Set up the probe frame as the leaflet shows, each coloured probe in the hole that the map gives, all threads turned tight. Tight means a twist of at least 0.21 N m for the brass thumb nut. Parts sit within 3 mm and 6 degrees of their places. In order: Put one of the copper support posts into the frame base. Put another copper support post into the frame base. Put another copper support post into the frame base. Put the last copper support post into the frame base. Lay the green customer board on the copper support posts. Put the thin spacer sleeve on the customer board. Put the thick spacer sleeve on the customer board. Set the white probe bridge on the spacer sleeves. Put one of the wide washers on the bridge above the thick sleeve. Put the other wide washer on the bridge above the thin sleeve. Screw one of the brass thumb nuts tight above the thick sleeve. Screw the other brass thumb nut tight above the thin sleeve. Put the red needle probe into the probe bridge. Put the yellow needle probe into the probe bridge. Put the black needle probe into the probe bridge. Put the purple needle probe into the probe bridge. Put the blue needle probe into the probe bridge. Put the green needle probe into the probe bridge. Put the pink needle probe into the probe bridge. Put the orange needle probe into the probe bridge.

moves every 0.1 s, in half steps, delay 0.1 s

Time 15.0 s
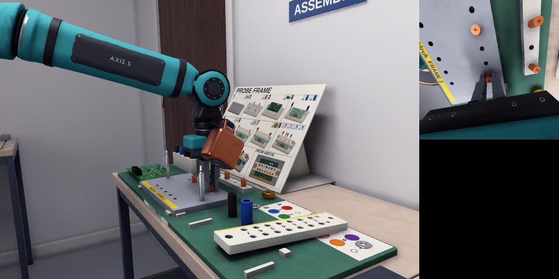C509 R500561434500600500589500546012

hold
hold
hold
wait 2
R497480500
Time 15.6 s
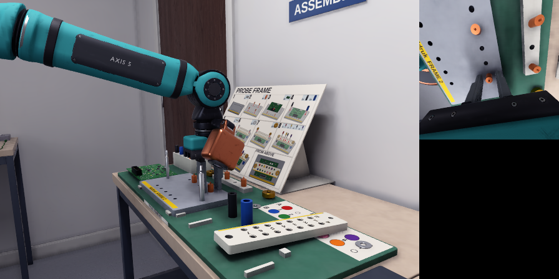C509 R500561434500600500589500546028

R497462500
R497440500
R506434503
R539452519
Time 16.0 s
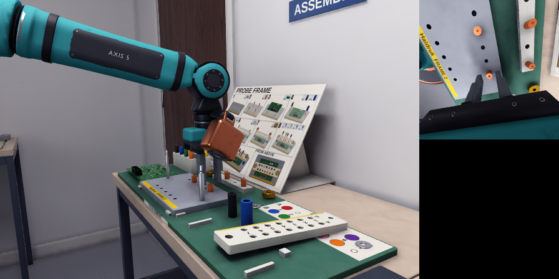C509 R499555434500600500589500546028

R575480539
R599504552
R599516552
R577514540
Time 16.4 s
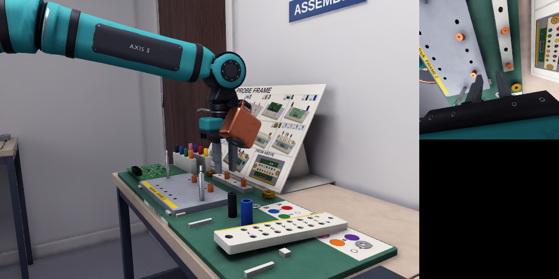C509 R511552440499600500589501546028

R554510530
R531504517
hold
hold
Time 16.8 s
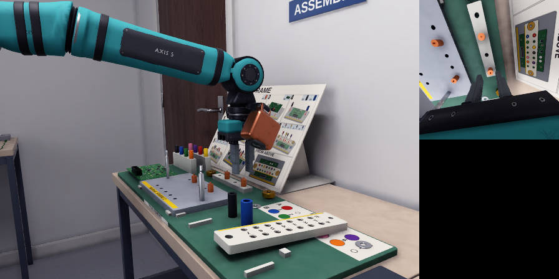C509 R520554445499600500589501546028

hold
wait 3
R497514500
R497530500
R497542500
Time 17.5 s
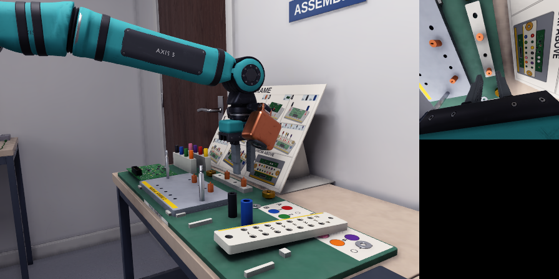C509 R520554445500600500589500546028

R497540500
R497528500
hold
hold
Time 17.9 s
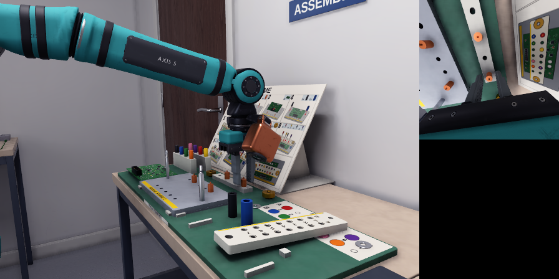C509 R520561445500600500589500546028

hold
R499498499500500500472
hold
hold
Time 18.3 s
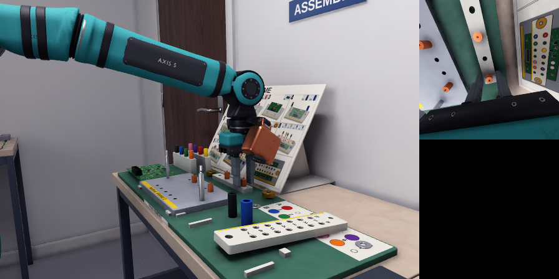C509 R520561445500600500589500546027

hold
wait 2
R499478501
R494458497
R468442485
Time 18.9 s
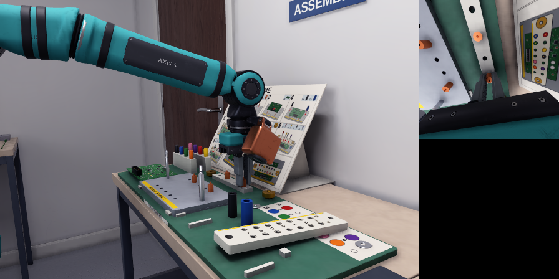C509 R520560445499600500589500546012

R438438468
R404448451
R382462439
R371484434
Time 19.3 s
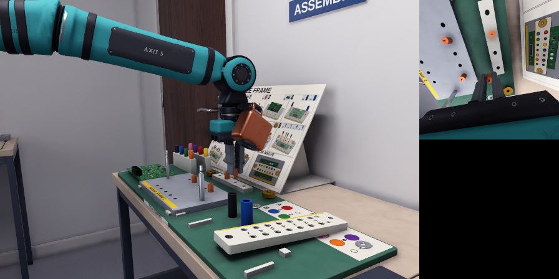C509 R513552441500600500589500546012

R368504434
R374522437
R385534442
R410534453
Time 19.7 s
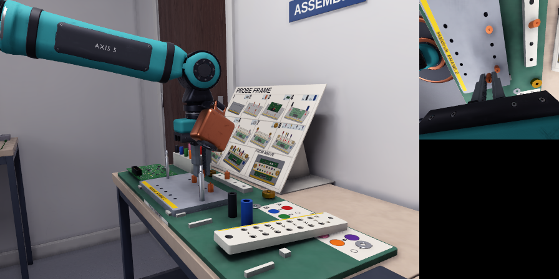C509 R490552429500600500589500546012

R436528466
R464516480
R481506491
hold
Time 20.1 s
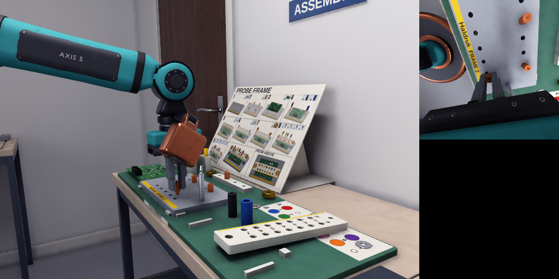C509 R480557424500600500589500546012

R496498499
hold
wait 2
R499506499
R497514497
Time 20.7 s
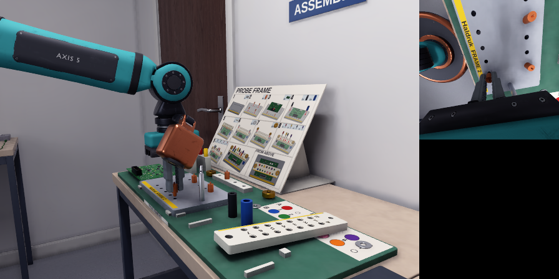C509 R480557424500600500589500546012

R497520497
R499520499
R499516499
hold
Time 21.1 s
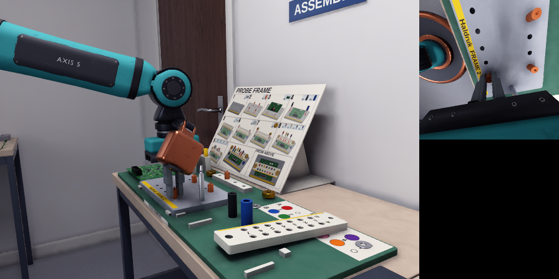C509 R480560424500600500589500546012

hold
hold
R497500500500500500516
hold
hold
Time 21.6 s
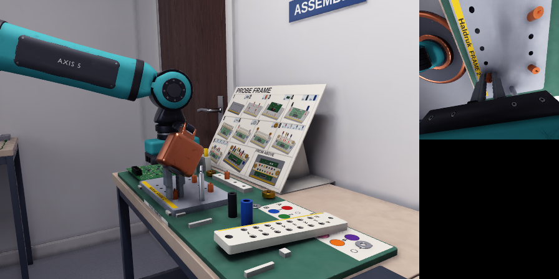C509 R480561424499600500589500546025

R499498499
R499498499
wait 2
R499484499
R499468499
R499444499
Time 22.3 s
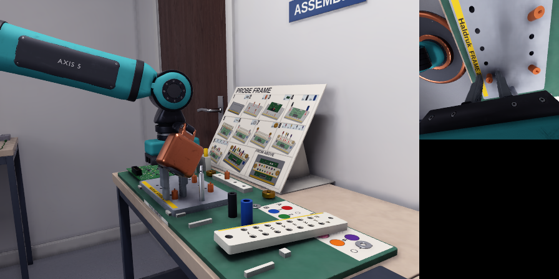C509 R480561424499600500589501546028

R503432506
R523442529
R545464557
R566488582500500500500
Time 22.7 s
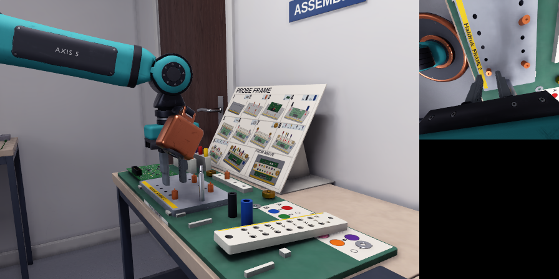C509 R480552425500600500589500546028

R574502594
R577506597
R577510597
R577510597
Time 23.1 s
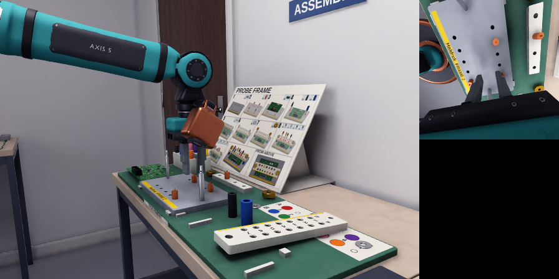C509 R492551438500600500589501546028

R575510596
R571508589
R560508579
R545506560
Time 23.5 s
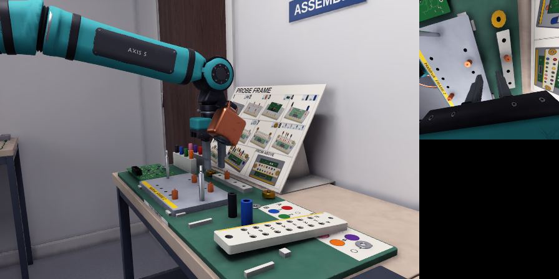C509 R505553455499600499589501546028

R532504542
R518500525
hold
hold
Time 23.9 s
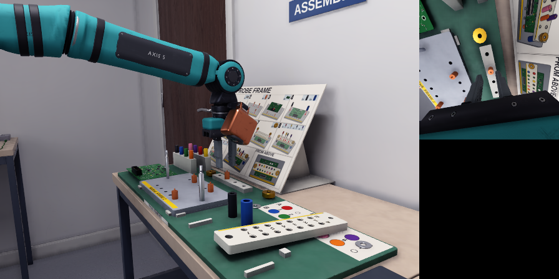C509 R511554462500600500589501546028

hold
hold
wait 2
R499514499
R499530499
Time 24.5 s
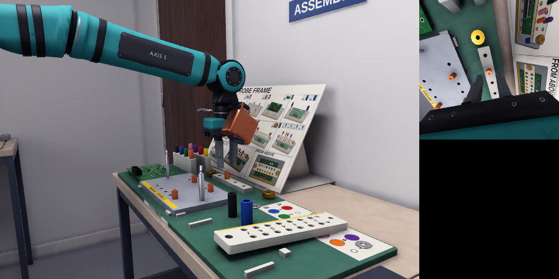C509 R511554463500600500589500546028

R499542499
R499542499
R499528499
R497514500
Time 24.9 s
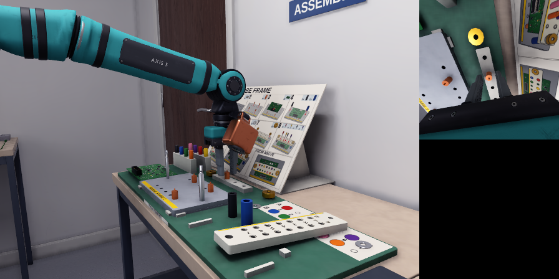C509 R511560463500600500589500546028

hold
hold
R499498499
R499498499500500500472
hold
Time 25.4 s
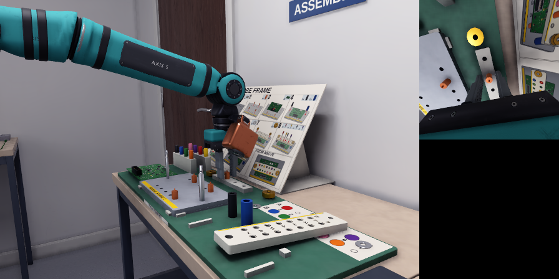C509 R511561463500600500589500546028

hold
hold
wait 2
R499478499
R494458497
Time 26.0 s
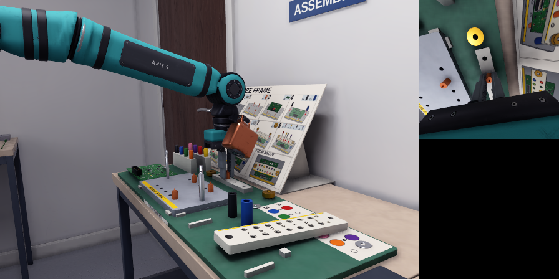C509 R511561463500600500589500546012

R466442490
R430440482
R394448471
R368462464
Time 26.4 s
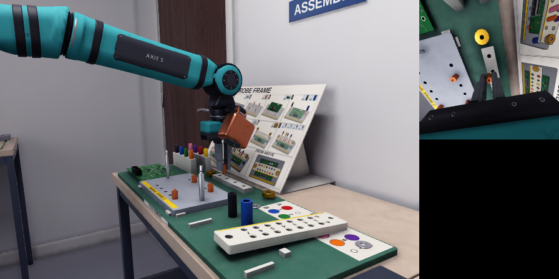C509 R507555461500600500589500546012

R357484461
R355502460500500500500
R361522463
R374534466
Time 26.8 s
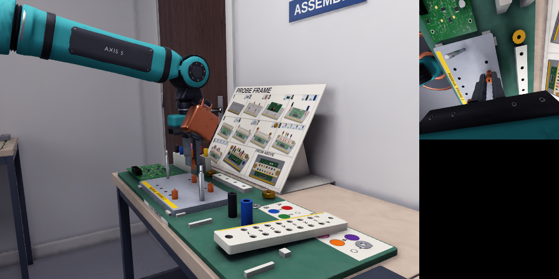C509 R486551456500600500589500546012

R401534472
R428526481
R458516486
hold
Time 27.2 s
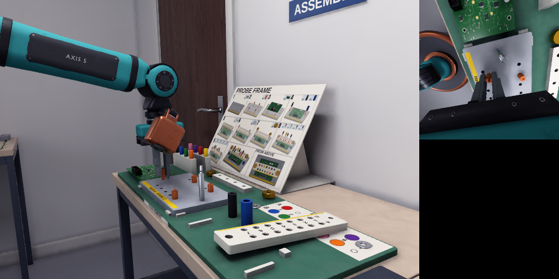C509 R468556451500600500589500546012

hold
hold
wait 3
R497504500
R497512500
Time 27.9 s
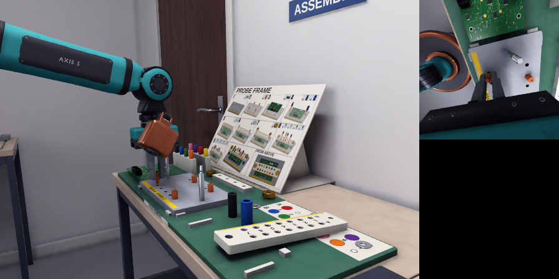C509 R466557450500600500589500546012

R497520500
R499522499
hold
R499508499
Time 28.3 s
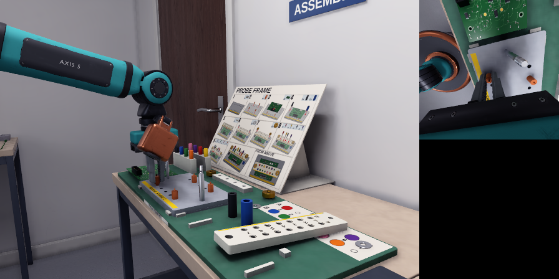C509 R466560450500600500589500546012

hold
hold
R499500499500500500516
hold
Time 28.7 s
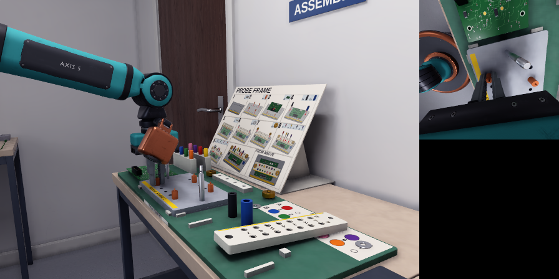C509 R466561450500600500589500546020

hold
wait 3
R499482499
R499464499
R499432499
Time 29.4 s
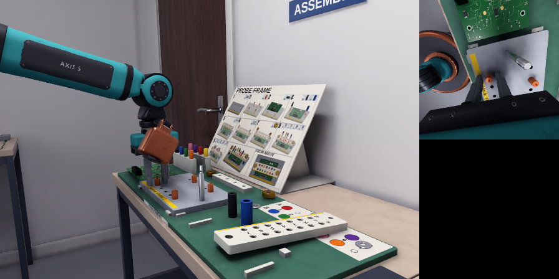C509 R466561450500600500589500546028

R495410506
R479410532
R459428566500500500506
R443464592
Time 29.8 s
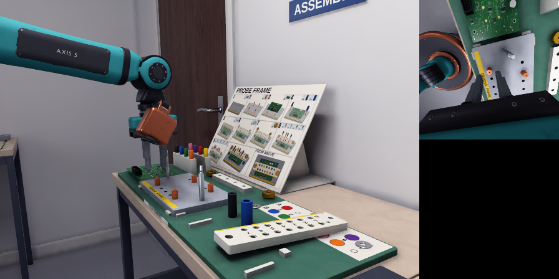C509 R464547453500600500589500546028

R437496605
R434524605
R436544604
R441550595
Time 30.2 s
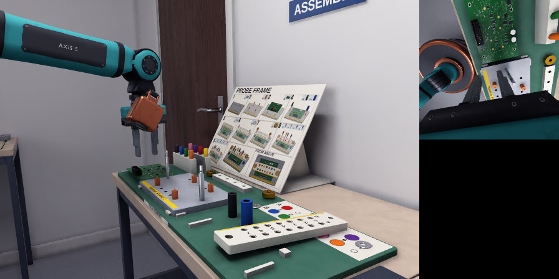C509 R455546469500600499589500546034

R447548585
R458538564
R470528545
R483516525
